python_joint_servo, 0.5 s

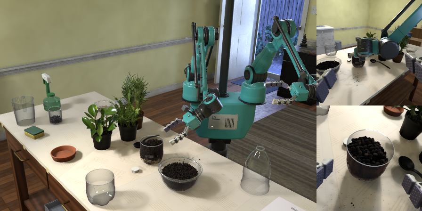R joints -6 41 140 -55 83 -94, 632 -329 119, 20 -80 -57, -97 -24 0, 116. L joints 22 33 130 86 110 103, 554 120 321, 4 -100 -7, -96 -6 26, 116. Torso joints 238. Camera 1992 -286 833, -92 -6 -38, -7 100 1
right.servo_j([-0.108, 0.722, 2.442, -0.964, 1.455, -1.643])
right.gripper.move(0.116)
left.servo_j([0.385, 0.574, 2.270, 1.501, 1.913, 1.805])
left.gripper.move(0.116)
torso.move(0.238)

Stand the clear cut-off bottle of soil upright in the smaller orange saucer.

right.servo_j([-0.036, 0.795, 2.481, -0.958, 1.395, -1.686])
left.servo_j([0.385, 0.575, 2.272, 1.501, 1.913, 1.805])
